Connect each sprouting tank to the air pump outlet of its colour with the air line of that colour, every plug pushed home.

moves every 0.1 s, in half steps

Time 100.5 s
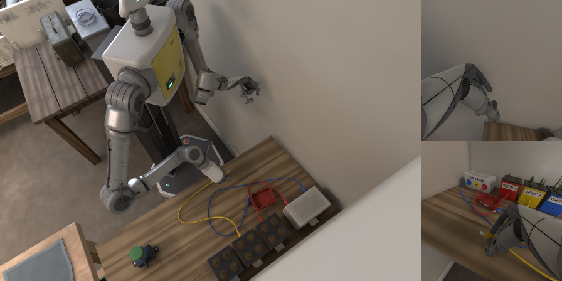C560 R496780368535589528558502418001t518538622i519563623m507548568r489545561e390728327 L531718430564557449437500422013t516470622i518429623m507453580r489457571e473755492

R552458510534530469500t500508498i501493497m500501499
R562468507537534468500t501509497i502491496
R578474503533540477500t501511496i502490495e532556558
R594480500526546494500t501512495i502488494e587566561
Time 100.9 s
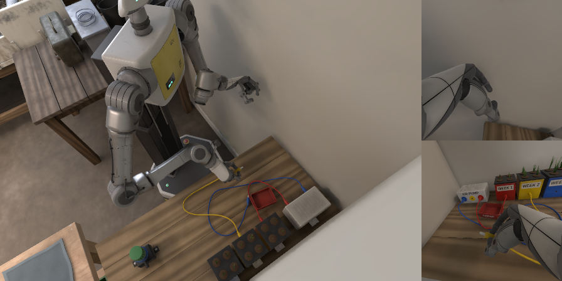C560 R511773369559573535536515408001t518539622i519563623m507549567r489547560e392736336 L530718430564557449437500422013t516470622i518429623m507453580r489457571e473754492

R608486497521550505500t501513495i502487493e625568569
R608494492516554510500t501514495i503486493e634560578
R598500491513556504500t501514495e628548585
R586504488511558499500t501514495e615536585
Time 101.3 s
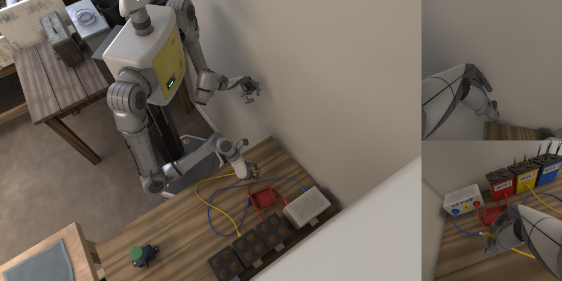C560 R534772366567571520498528404000t518539622i521562623m507549567r489547560e417748351 L531718430564558449437500422013t516470622i518429623m507453580r489457571e473754492

R578506485506560495500t501514495e606524585
R572508484502562490500t501514495e599516593
R571512480503560496500t501514495e603504589
R571516475509556509500t501514495e619486585
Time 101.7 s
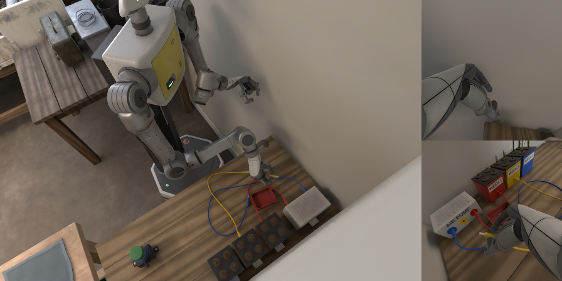C560 R549774360572569493460533415000t518539622i521562623m507549567r489547560e438752370 L531718430564557449437500422013t516470622i518429623m507453580r489457571e473755492

R571518471517550520500t502514495e634466569
R567520468523546527500t502514494e639448548
R557520467527540527500t502514494e629438524
R546520468531532525500
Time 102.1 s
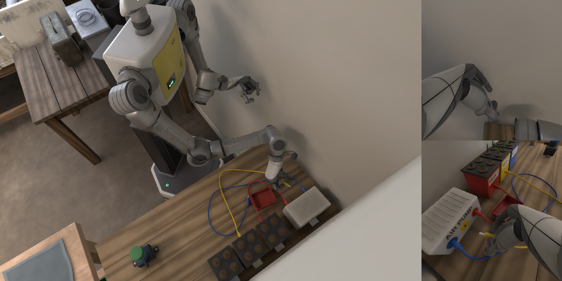C560 R562780353555582486430536439000t518539622i521562623m507549567r489547560e465743380 L531718431564558449437500422013t516470622i518429623m507453580r489457571e473754492

R532518470527522518500
R520514477520514512500
R509508487513506507500
R502500495
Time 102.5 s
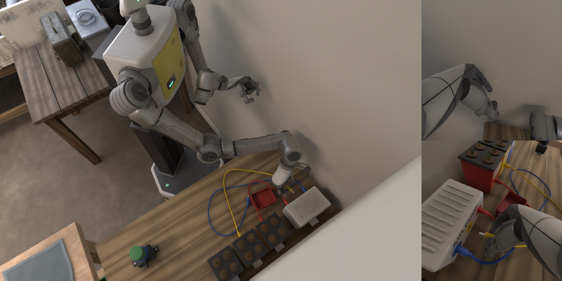C560 R566784349547588493422537450000t518539622i521562623m507549567r489547560e477734380 L531718430564557449437500422013t516470622i518429623m507453580r489457571e473754492

Rt502511496i500489494
Rt501507498i499493497
Rt501505499i499495498
Ri501495498
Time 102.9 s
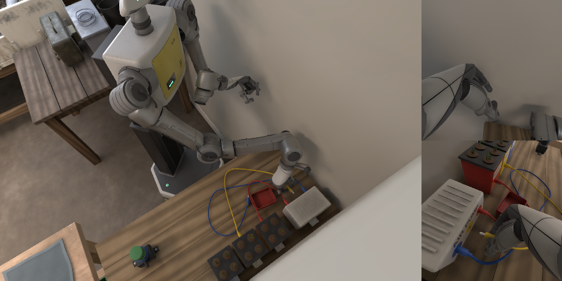C560 R566783349547588493422537450001t518538622i519563623m507549567r489547560e478734379 L531718430564557449437500422013t516470622i518429623m507453580r489457571e473754492

Rt502506498
hold
hold
R502498495498504501500t502510496i502491495m500500501
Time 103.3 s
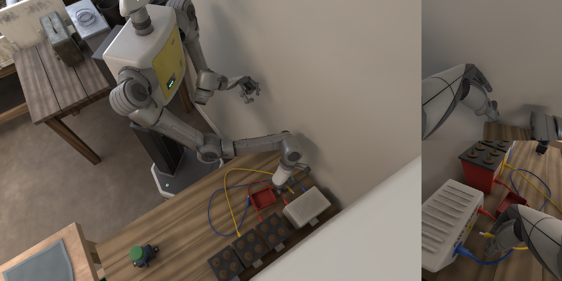C560 R566783349547588493422537450001t518538622i519563623m507549567r489547560e477734379 L531718430564557449437500422013t516470622i518429623m507453580r489457571e473754492

R505496488496506502500t502513495i502488494
R508496485496506502500
R508498485497506504500t502514495i502487494
R508496485496506504500m500500499
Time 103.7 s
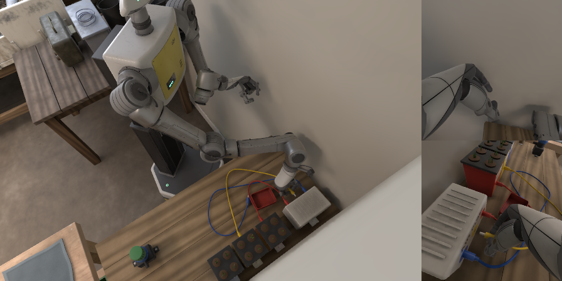C560 R568783345544589488419534453000t518539622i519562623m507549568r489547560e481730379 L531718430564557449437500422013t516470622i518429623m507453580r489457571e473754492

R508496485495504503500
R505496488
R503498492500502500500
R504498494
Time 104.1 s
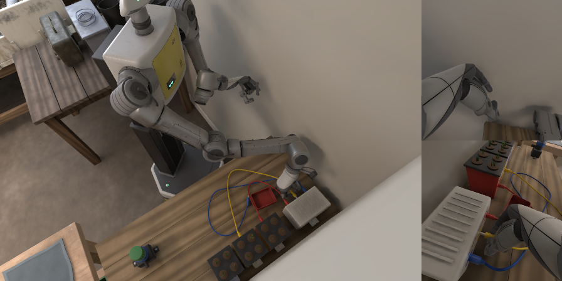C560 R570783343543589486417533454000t518539622i519562623m507549567r489547560e484727378 L531718430564557449437500422013t516470622i518429623m507453580r489457571e473754492

R505496493
R504498491
R505498488t503515494i503486493
R505498484t503518493i504483491
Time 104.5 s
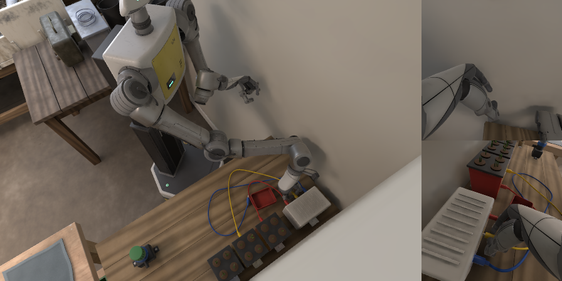C560 R571783341543589486417533454000t518539622i519562623m507548567r489547560e486726377 L531718431564557449437500422013t516470622i518429623m507453580r489457571e473754492

R507496483t503521491i504480489
R508496480t504523489i505478487
R507498478t504526487i506476484
R504498482t504528485i506474482
